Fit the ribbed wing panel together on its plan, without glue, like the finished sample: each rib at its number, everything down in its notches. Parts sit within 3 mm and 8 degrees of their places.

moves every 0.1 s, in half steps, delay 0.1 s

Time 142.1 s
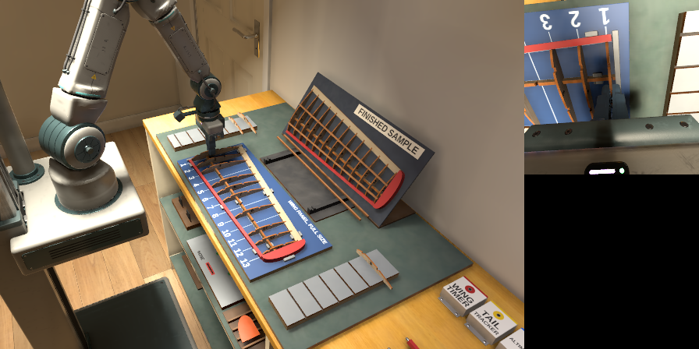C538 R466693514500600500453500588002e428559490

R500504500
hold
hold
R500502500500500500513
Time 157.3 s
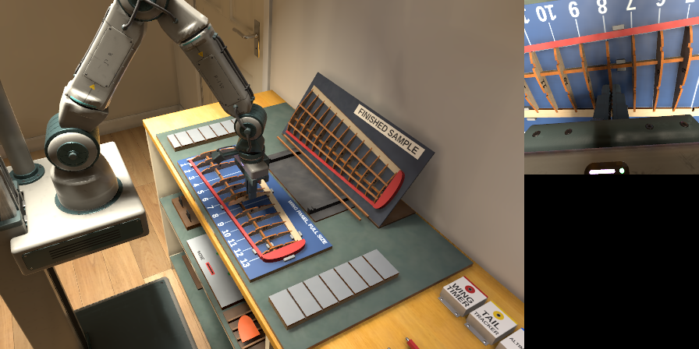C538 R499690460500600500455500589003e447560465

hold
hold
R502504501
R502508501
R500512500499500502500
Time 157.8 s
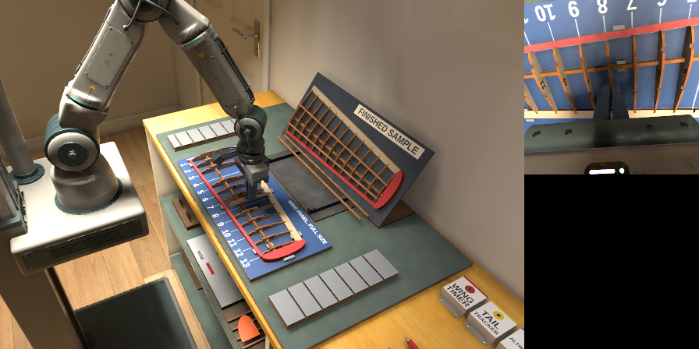C538 R499691461500600500455500589003e448560465

R498512499
R498510499
R498506499500498500500
R497502501500496500500
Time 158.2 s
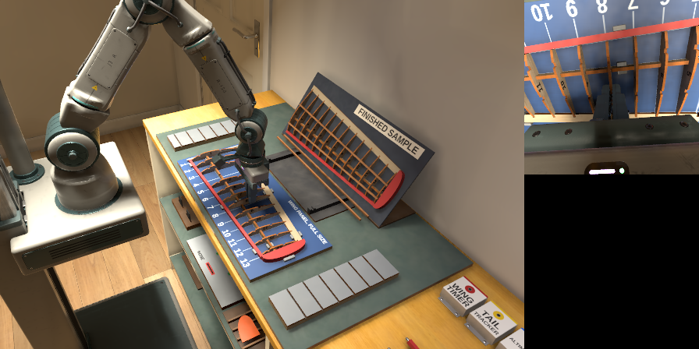C538 R499693460500600500455500589003e449561465

R496502502500494500500
R496504502500494500500
R499506502
R500508500501502503500
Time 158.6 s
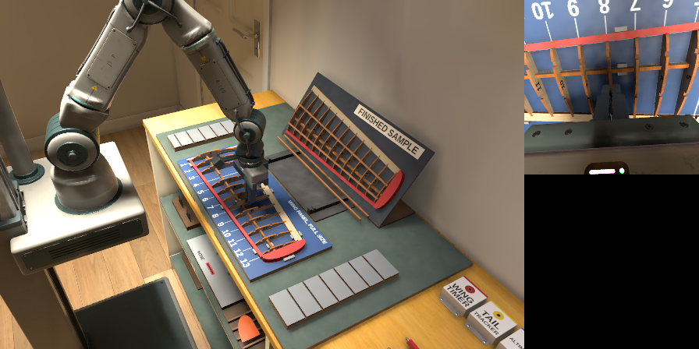C538 R498693460500600500452500588003e449561465

hold
hold
hold
R500500500500500500512
hold
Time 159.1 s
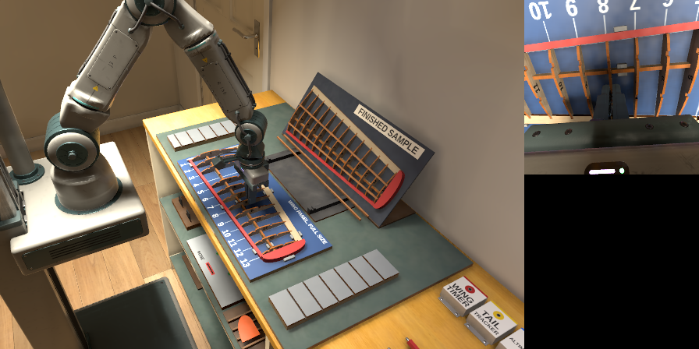C538 R498694460499600500453500588003e450562465

hold
hold
R500492500
R500480500
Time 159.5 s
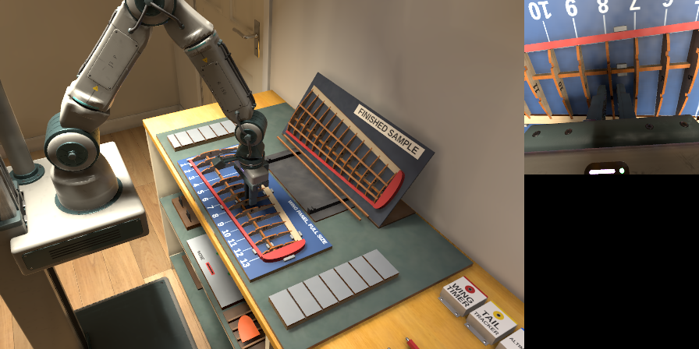C538 R498694461499600500453499588015e450562465

R498468506500504500500
R498462518500508500500
R499468542500518500500
R498484573500530500500
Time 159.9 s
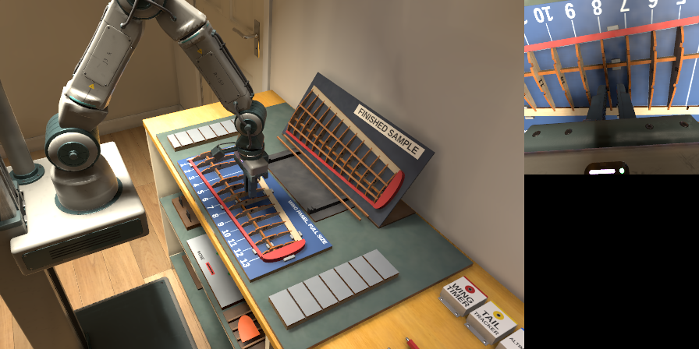C538 R498687465499600500459500591015e444559467

R496496602500542500500
R496500621501550498500e481510578
R494500632501556498500e476516585
R493500636500558500500
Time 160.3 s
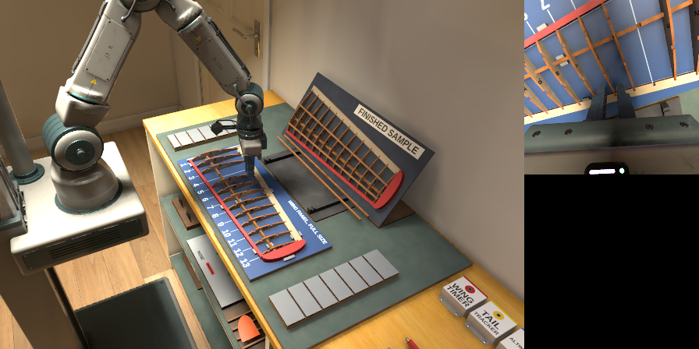C538 R497686488500600500492500600015e440560482

R496500635500558500500
R494500634500558500500
R494500634500558500500
R494500634501558498500
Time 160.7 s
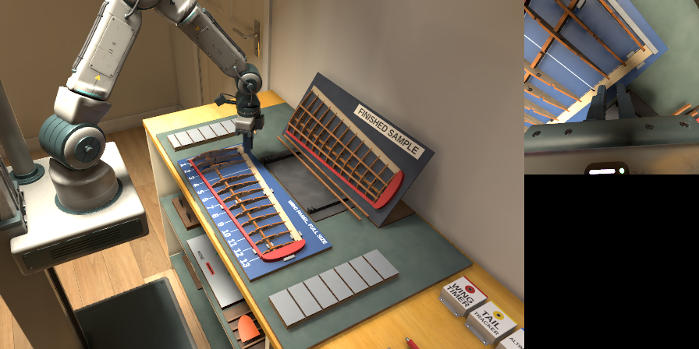C538 R495686517500600499534501594015e434566499

R494500634501558498500
R494500634500558500500
R494500632500556500500
R494500627501554498500
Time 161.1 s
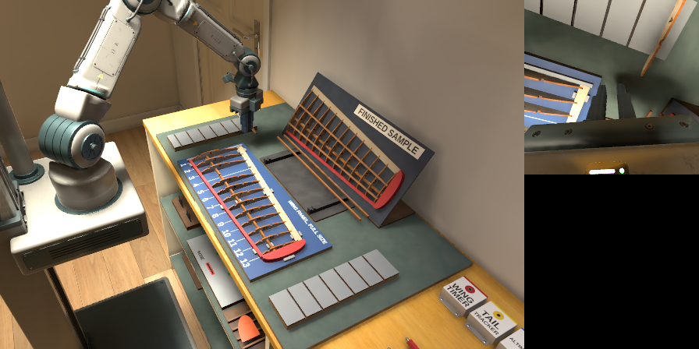C538 R493686545500600499569501572015e428577515

R495500611501548498500
R496500588500538500500
R498504558500526500500
R500508533503516499500
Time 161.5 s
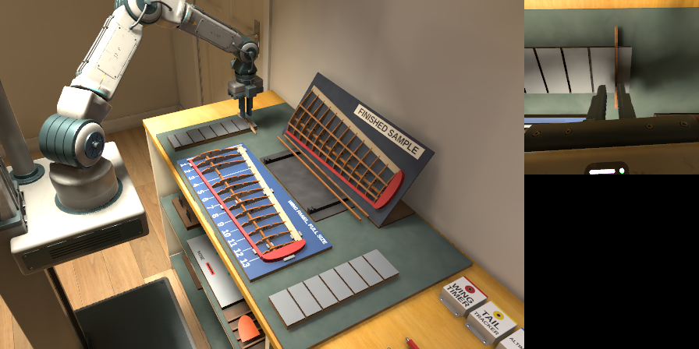C538 R492686564500600498587501550015e426586524

R500512514
R501512503
R500510500500500500500
hold
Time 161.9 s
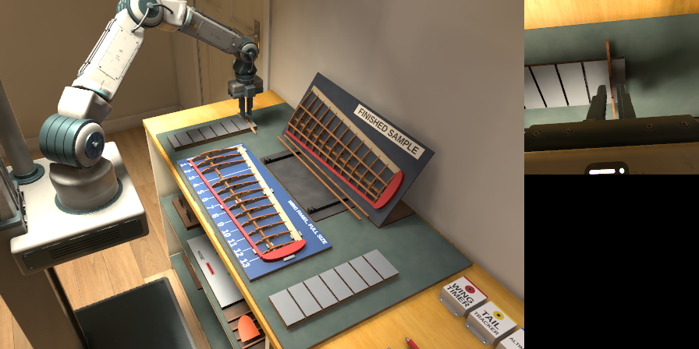C538 R492689566500600499588500547015e426588525

hold
R501500498
hold
hold
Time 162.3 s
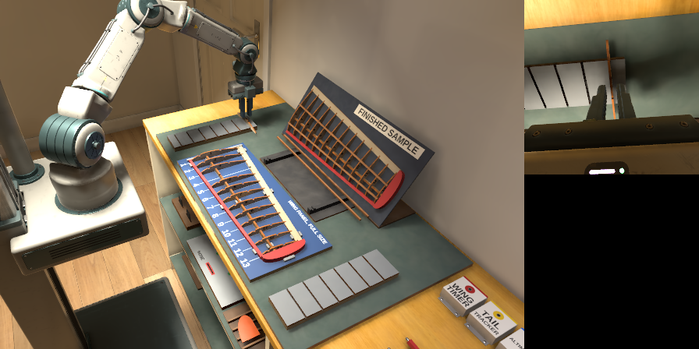C538 R492689566500600499588500547015e426588525

R500514500
R499526502
R499526502
R500518500
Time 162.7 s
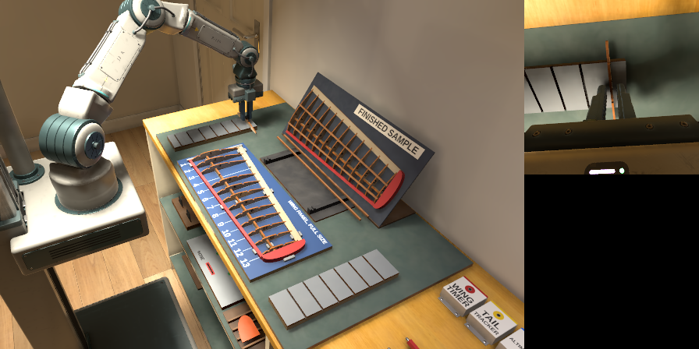C538 R492693566500600499588500547015e427590526

R498510499
R500506500500500500485
hold
hold
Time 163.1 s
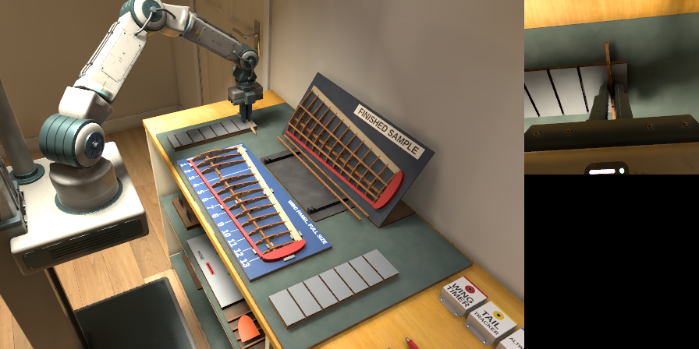C538 R492695566500600499588501547002e427591527

hold
R501496498
R501484498e492496502
R499470497500498500500
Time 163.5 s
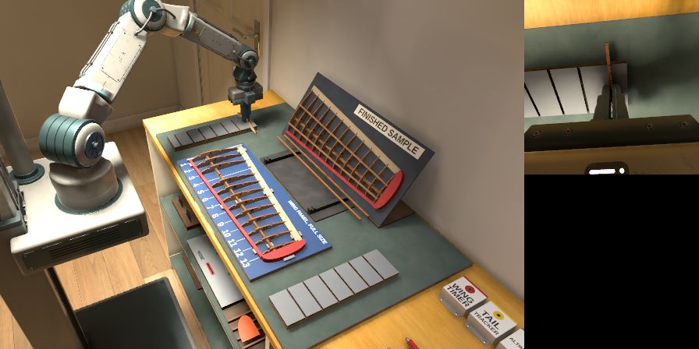C538 R492693566500600499588500547002e426591527

R496456488500492500500
R493450470500482500500
R491464440500466500500
R486484415500450500500
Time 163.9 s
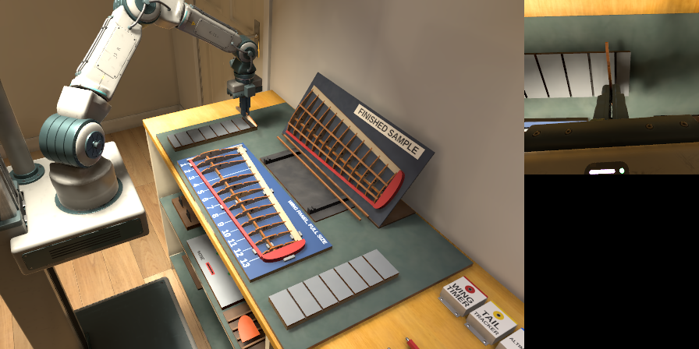C538 R491685559500600500581500559002e424582521

R483496394499436502500
R480498383499430502500
R479500377500428500500
R479500377500428500500
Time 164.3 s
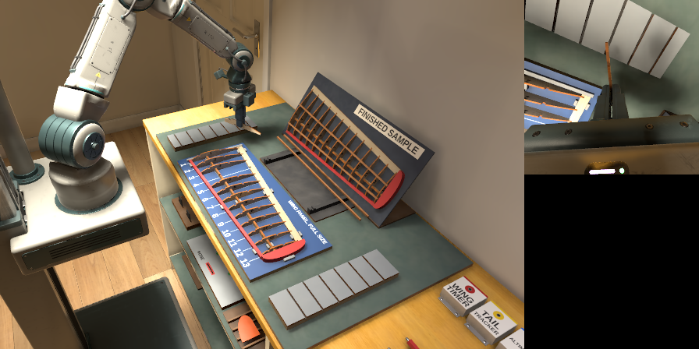C538 R487684536500600500544500590002e426568507

R479500377497426501500
R480500380497426501500
R480500380499428502500
R480500383499432502500
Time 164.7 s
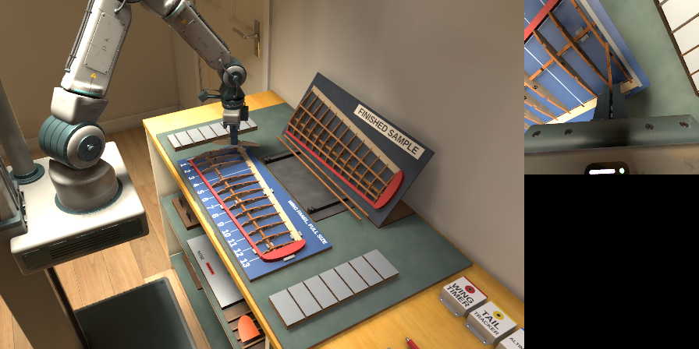C538 R483684510500600500492500600002e429559490

R484502399499440502500
R486506422500452500500
R490518449500468500500
R494528468500480500500
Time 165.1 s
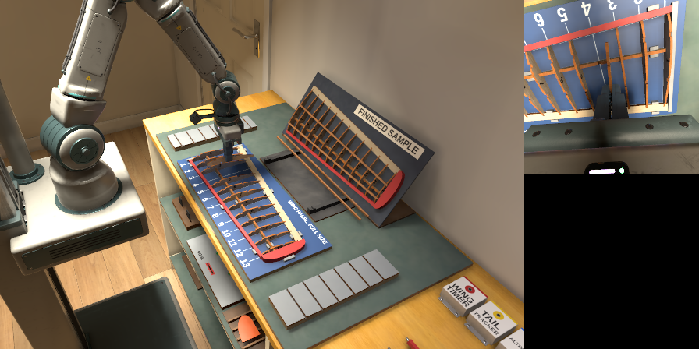C538 R481686493500600501458499591002e431555479

R499528487
R499520497
R500510500498500499500
hold
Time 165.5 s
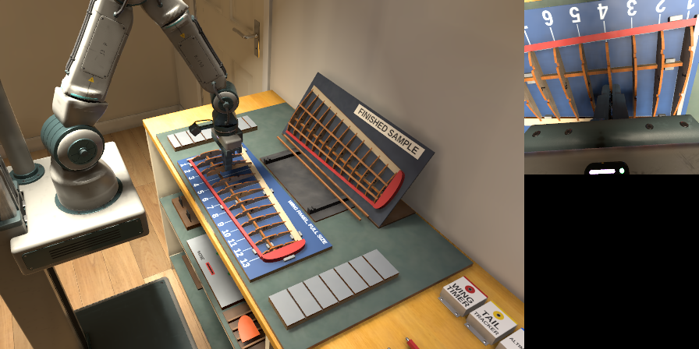C538 R480690491500600500454500589002e435557480

hold
hold
R498502499
R498506499
R498510499
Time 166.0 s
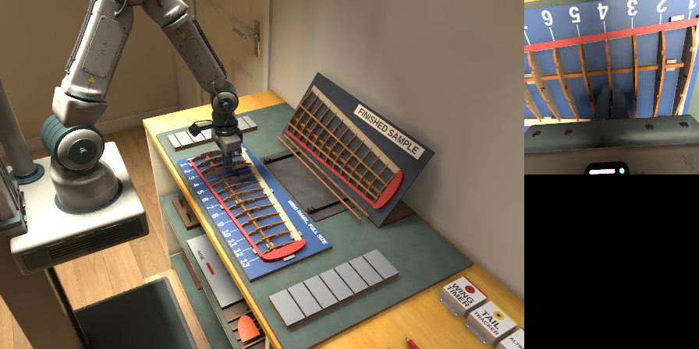C538 R480691491500600500454500589002e435557480

R498512499
R498512499
R497508501
R497504501500498500500
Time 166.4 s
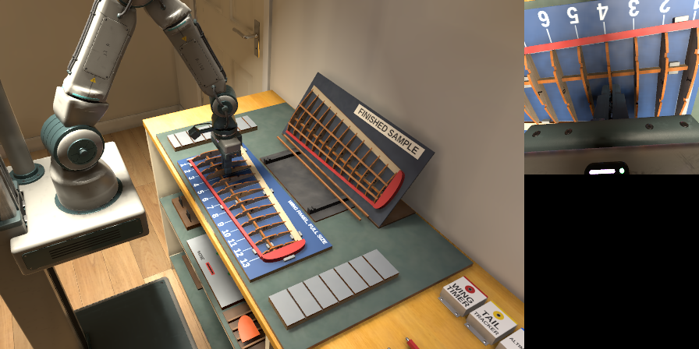C538 R480693491500600500455500589002e436558481

R497502501500496500500
R497502501500494500500
R497504501
R499506502501500503500
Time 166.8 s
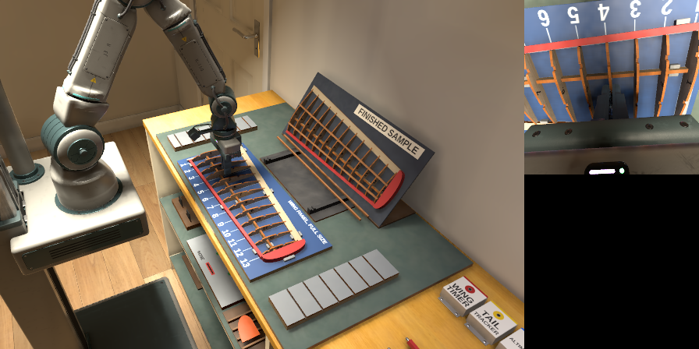C538 R480693491501600500453501588002e436558481

R499508502501502503500
hold
hold
R500500500500500500513
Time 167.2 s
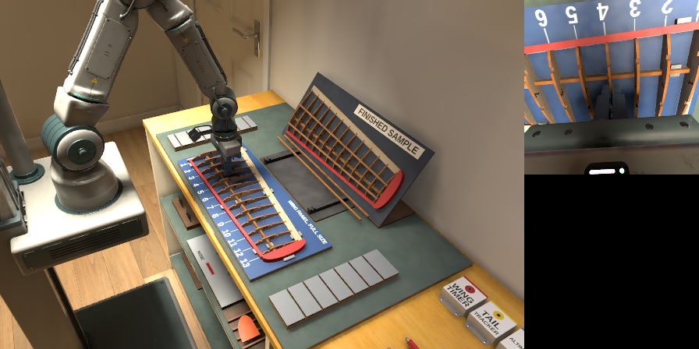C538 R480694491500600500453500588002e437559481

hold
hold
R500490500
R500476500
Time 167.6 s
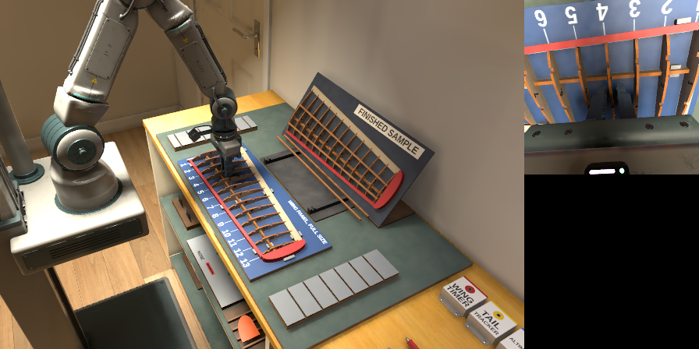C538 R480694491500600500453500588015e437558481

R505464503500504500500
R511460509500512500497
R529472521500528500500
R548486536500546500500
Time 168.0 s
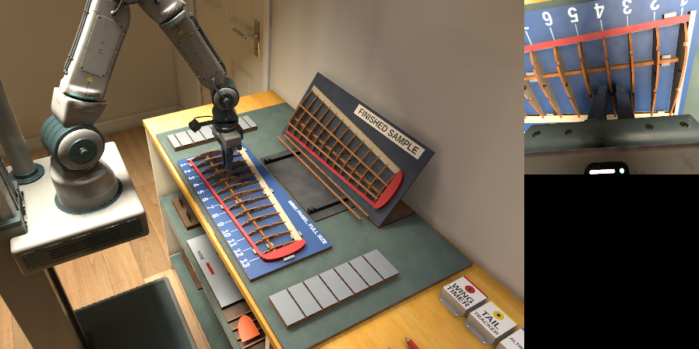C538 R482686494500600500462500593012e433556480

R564498548500560500500
R574500555500568500500e522540562
R577500557500574500500
R578500560500576500500
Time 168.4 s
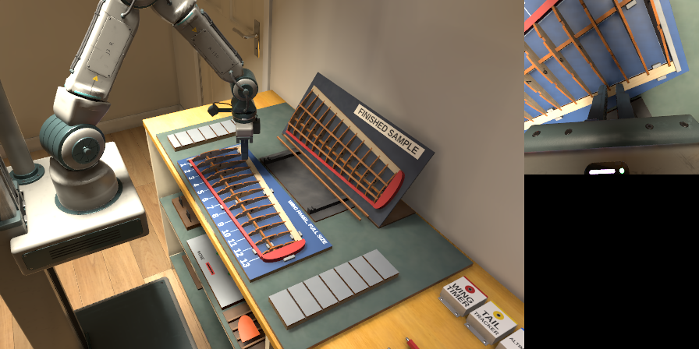C538 R497686505500600500510501600012e437564492

R576500559501574498500
R577500557501574498500
R577500557501574498500
R577500557500572500500
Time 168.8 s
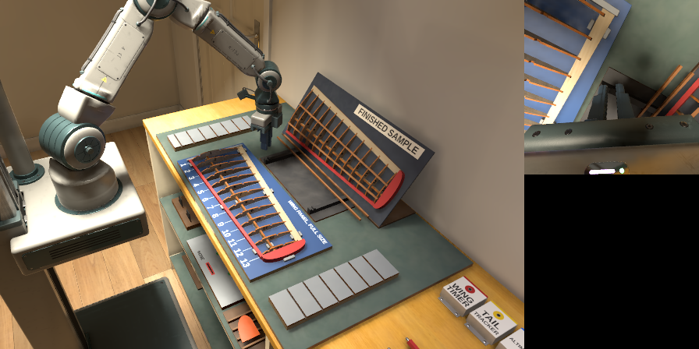C538 R513686517500600499560501580012e443576504

R567500551500564500500
R555500540501554498500
R538504529501538498500
R522512517501522498500
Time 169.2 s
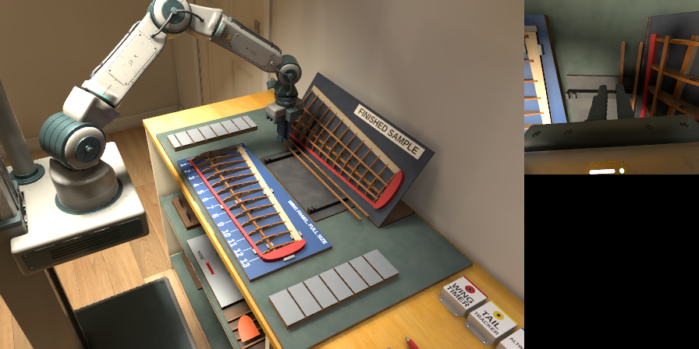C538 R525686526499600499586501551012e448587511

R512518508501510498500
R503516502
R500510500
R498506499500500500500
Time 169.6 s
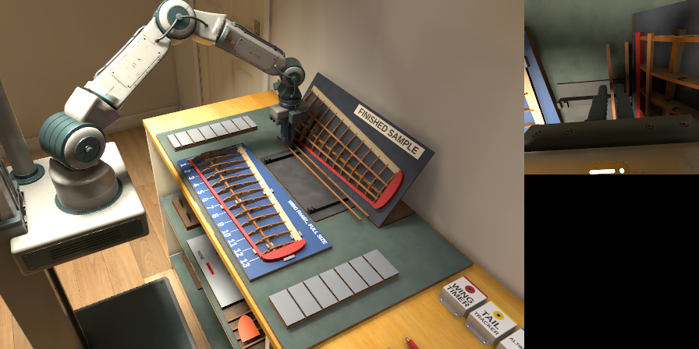C538 R526690528500600500588500547012e450590512

hold
R500500500
hold
R504500491
R510500478
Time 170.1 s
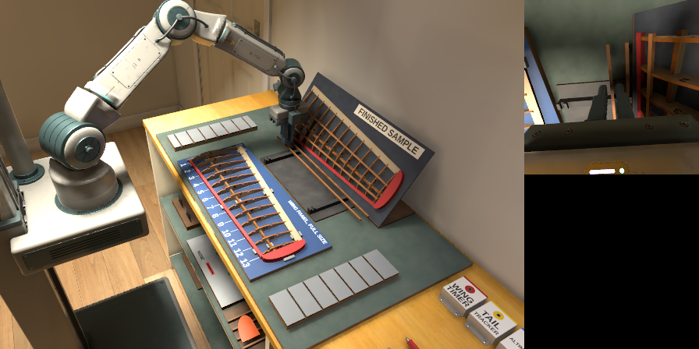C538 R526690527500600499588500547012e450590511

R523500453
R538500427
R549502405e541506462
R553504396e546512458
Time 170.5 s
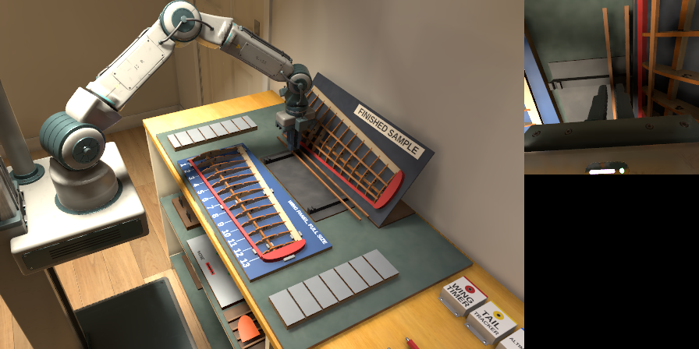C538 R534690513500600500588500547012e456590506

R546506406e543512459
R537508424e537512464
R525510450500500500500
R513514473
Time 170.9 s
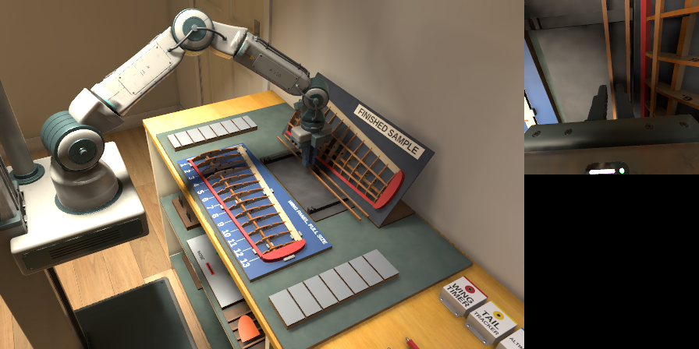C538 R542692497499600500588501547012e464593498

R506516490
R502512497
R500508500
R500504500500500500488
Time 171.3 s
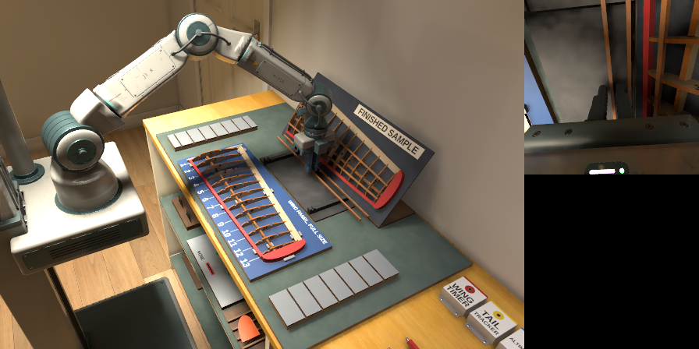C538 R543694496500600500588501547012e465594498

hold
hold
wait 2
R500490500
R500476500
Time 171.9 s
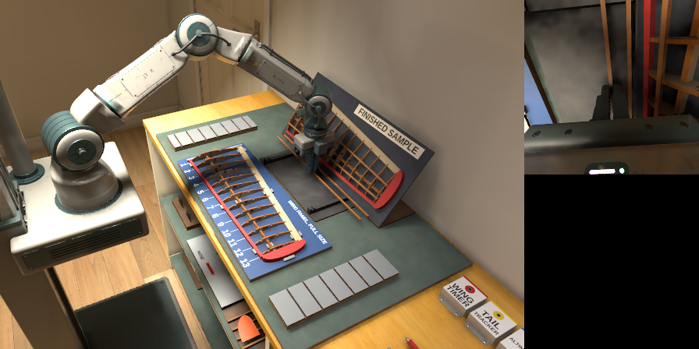C538 R543695496499600500588501547004e465594498

R491466496
R478464490
R450474477
R421486464
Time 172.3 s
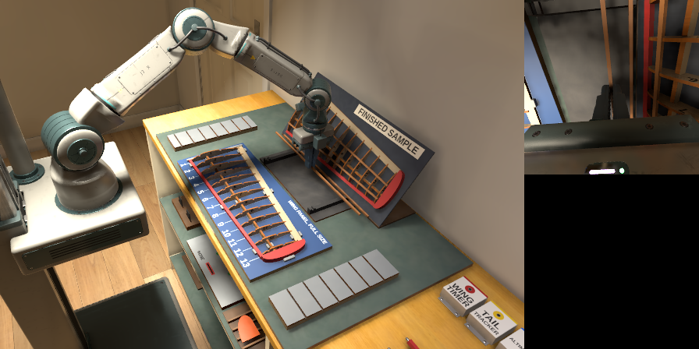C538 R540688495500600500588500547004e460587497

R395496452500498500500
R383500446
R376500442501498503500e439432477
R374500440
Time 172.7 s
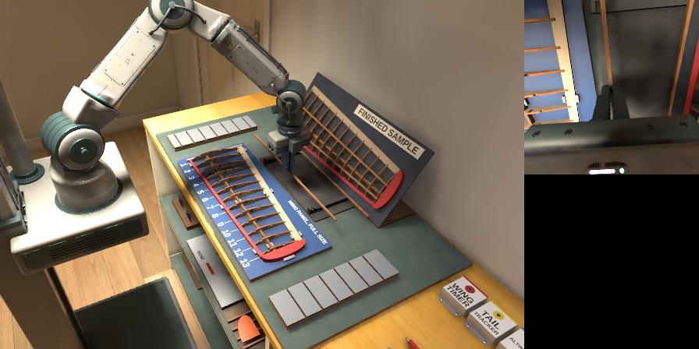C538 R518687484500600500588500548004e448571493

R375500443
R378500445
R394500451502498501500
R413502461
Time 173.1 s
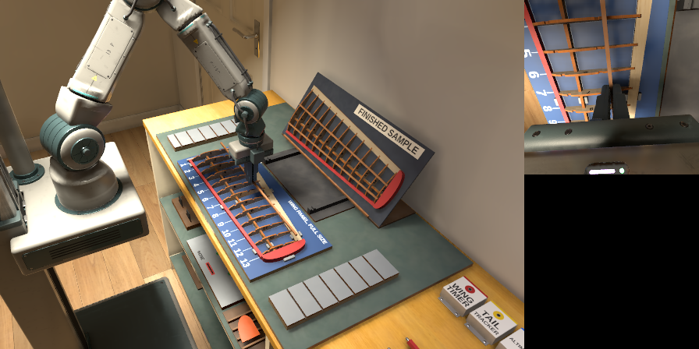C538 R492687472500600501588500548004e437560484

R442502472
R466502483
R485504493
R495510497
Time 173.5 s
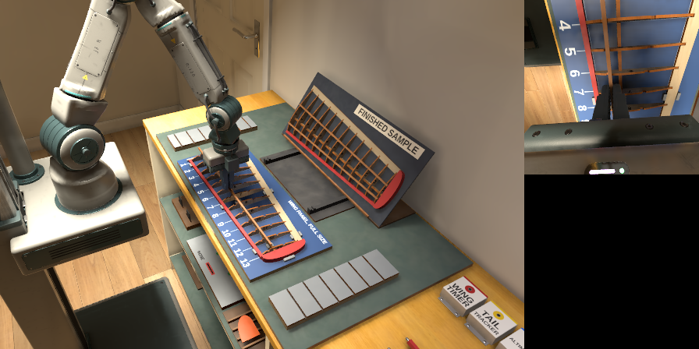C538 R481687466499600501587500549004e433556480

R500510500
hold
hold
hold
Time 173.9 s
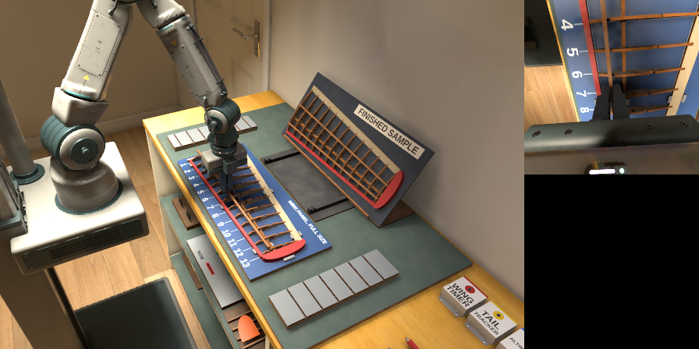C538 R481689466499600501587500549004e434557480

R500502500
R500508500
R500510500
R500510500
R502508501
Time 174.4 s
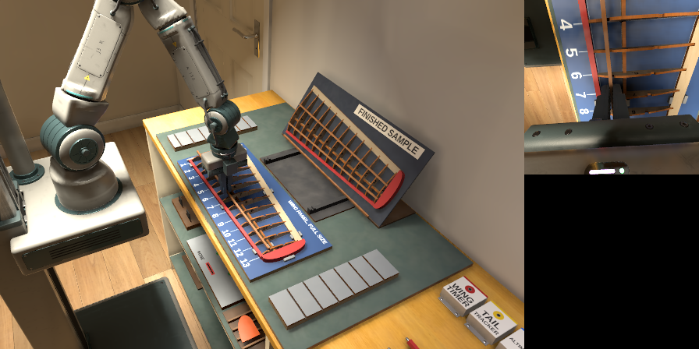C538 R481690466499600501587500549004e436558480

R502506501
R504504500
R504504500
hold
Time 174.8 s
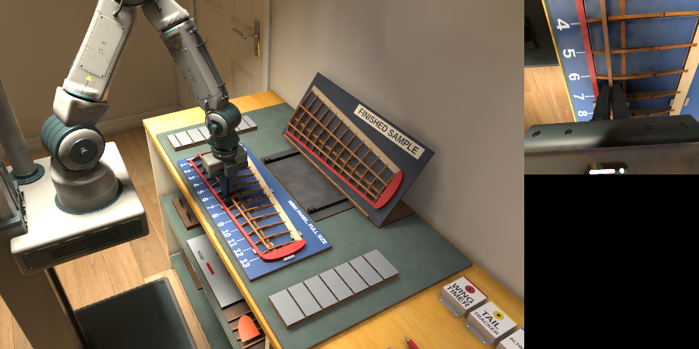C538 R482692466499600501587500549004e437559481

R502502501
R501504498
R499506497
R500508500
